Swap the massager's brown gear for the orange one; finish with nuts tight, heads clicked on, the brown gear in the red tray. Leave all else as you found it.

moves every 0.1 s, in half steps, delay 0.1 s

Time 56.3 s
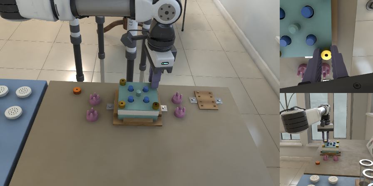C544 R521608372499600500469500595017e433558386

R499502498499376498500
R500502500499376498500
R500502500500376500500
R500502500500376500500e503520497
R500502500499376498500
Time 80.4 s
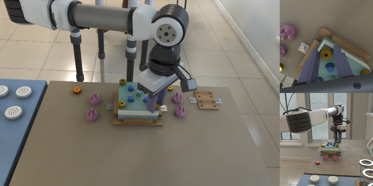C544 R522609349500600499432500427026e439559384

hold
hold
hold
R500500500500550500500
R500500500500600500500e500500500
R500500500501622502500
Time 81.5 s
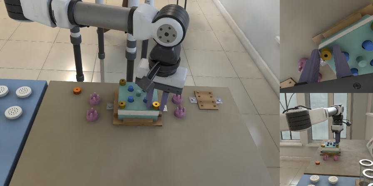C544 R522609349500600499408500539024e439557385

R501500502501624502500
R500500500500624500500e500496500
R500500500500624500500
R500500500500624500500
R500500500500624500500
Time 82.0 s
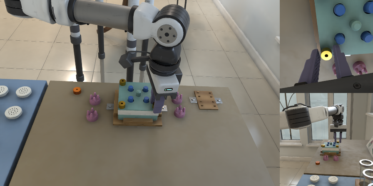C544 R522609349500600500494500600024e439555385

R500500500501624502500
R500500500501624502500
R502498499500624500500
R500500500500624500500
R500500500501624502500
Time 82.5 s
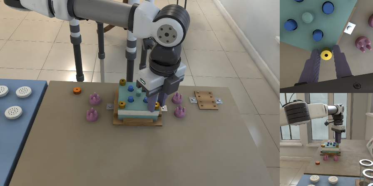C544 R522609349500600500587500550024e439551386

R501500502501624502500
R500500500501624502500
R500498500500624500500e498486504
R500500500500624500500
R500500500500624500500
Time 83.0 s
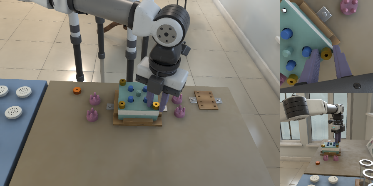C544 R522609349500600500583500445024e439546387

R502500499501618502487
R500500500503586500500
R500500500502550499500
R500500500500522500500
hold
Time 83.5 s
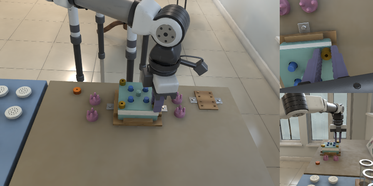C544 R522609349500600500513500401017e440542388

hold
hold
hold
R500500500499450498500
R500500500499402498500
R500500500499378498500
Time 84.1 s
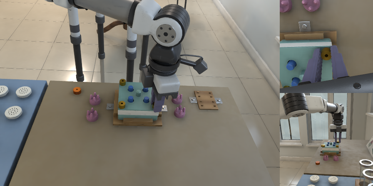C544 R522609350500600500532500405017e440542388

R499500498499376498500
R499500498499376498500
R499500498499376498500
R499500498499376498500
R500500500499376498500
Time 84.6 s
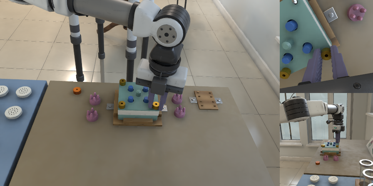C544 R522609350500600501599500486017e439548386

R500500500499376498500
R502500499497376497500
R502500499500376497500
R499500498500376497500
R500500500499376498500
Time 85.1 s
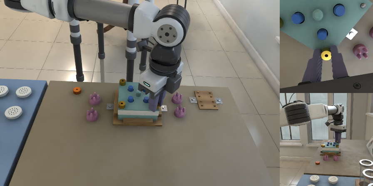C544 R522609349499600500557500583017e439552385

R500500500499376498500
R500500500499376498500
R500500500499376498500
R500500500500376500500
R500500500500376500500
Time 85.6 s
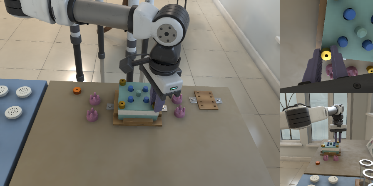C544 R522609349500600500451500587017e439555385

R500500500499376498500
R500500500499376498500
R500500500499376498500
R500500500500376500500
R500500500500376500500
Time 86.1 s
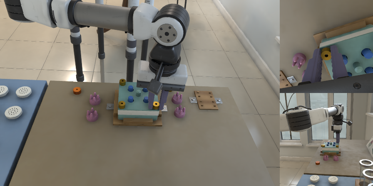C544 R522609349500600499400500495017e439558385

R498500501500382500510
R498500501500412500507
R498500501500450500500
R498502501500478500500
R500500500
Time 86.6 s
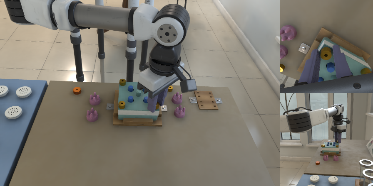C544 R522609349500600500431499428024e439559384

hold
hold
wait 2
R500500500500550500500e502508499
R500500500500598500500
R500502500500622500500
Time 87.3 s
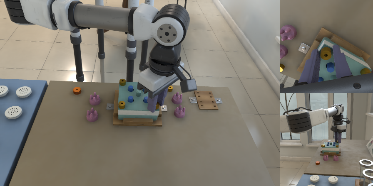C544 R522609349500600500424499435024e439560384

R500500500500624500500
R500500500503624500500
R500500500503624500500
R500500500501624502500
R500500500498624501500
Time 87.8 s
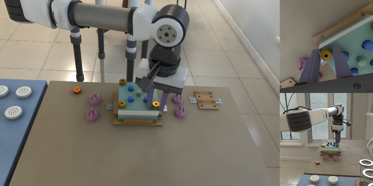C544 R522609349500600500404500528024e439558385

R500500500500624500500
R500500500500624500500
R499500498501624502500
R500498500501624502500
R500498500500624500500
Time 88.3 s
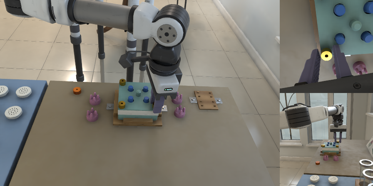C544 R522609349499600500494500600024e439555385

R500500500500624500500
R500500500501624502500e501490502
R500500500503624500500
R500500500500624500500
R500500500500624500500
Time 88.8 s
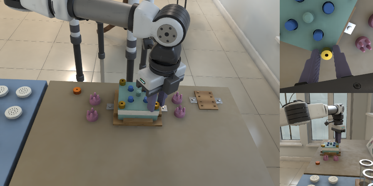C544 R522609349500600501587500550024e439551386

R503500500501624502500
R500500500501624502500
R500500500501624502500
R500498500500624500500e501484504
R500500500501624502500
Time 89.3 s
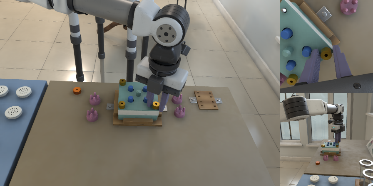C544 R522609349500600500583500445024e439546387

R500500500501618502487
R502500499500588500500
R500500500500550500500
R500500500500520500500
R500500500500506500500
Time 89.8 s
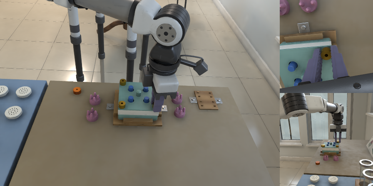C544 R522609349500600500513500401017e440542388

hold
hold
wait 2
R500500500500450500500
R500500500500402500500
R500500500499378498500
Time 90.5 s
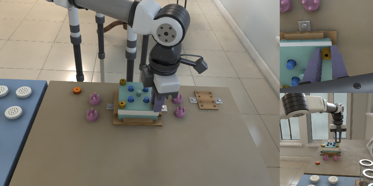C544 R522609349500600500532500405017e440542388

R500500500499376498500
R500500500499376498500
R500500500499376498500
R500500500499376498500
R500500500499376498500
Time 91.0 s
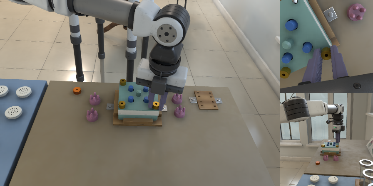C544 R522609349500600500599500486017e439548386

R500500500499376498500
R500500500499376498500
R500500500499376498500
R500500500500376497500
R500500500502376499500
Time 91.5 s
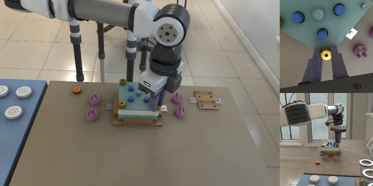C544 R522609349500600500556500583017e439552385

R500500500500376500500
R500500500499376498500
R500500500499376498500
R500500500499376498500
R500500500500376500500
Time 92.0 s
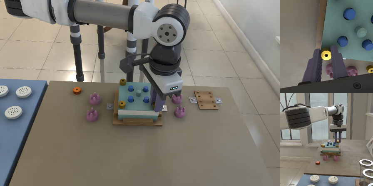C544 R522609349500600500451500587017e439556385

R499500498500376500500
R500500500499376498500
R500500500499376498500
R500500500499376498500
R500500500499376498500
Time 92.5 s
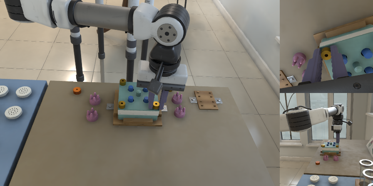C544 R522608349500600500400500495017e439558385

R500500500499382498510
R500500500500412500507
R500500500500450500500
R500500500500478500500
hold
